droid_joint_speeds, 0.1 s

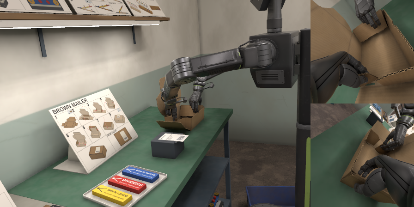R joints 73 39 -95 89 99 -51 -46, 502 -99 50, 0 -10 -99, 4 99 -10, 23, tips 13 23 103, 20 57 104, 5 60 104, -8 34 52, -18 34 47. L joints 85 39 -115 89 98 -26 -17, 547 113 51, 0 0 -100, -51 86 0, 0, tips 10 -33 104, 20 -41 105, 6 -44 105, -9 -36 47, -18 -35 43. Torso joints 739. Base. Camera -210 1387 517, 55 -80 -24, -83 -54 -9

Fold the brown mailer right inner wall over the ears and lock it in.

[0.09, -0.09, -0.09, -0.01, -0.19, -0.13, 0.19, 0.93, 0.002, 0.025, -0.002, -0.010, -0.019, 0.000, 0.002, -0.028, -0.007, 0.000, 0.000, 0.000, 0.000, 0.000, 0.000, 0.00, 0.00, 0.00, 0.00, -0.01, 0.00, 0.01, 1.00, 0.000, 0.000, 0.000, 0.000, 0.000, 0.000, 0.000, 0.000, 0.000, 0.000, 0.000, 0.000, 0.000, 0.000, 0.000, 0.000, 0.000, 0.000, 0.00]
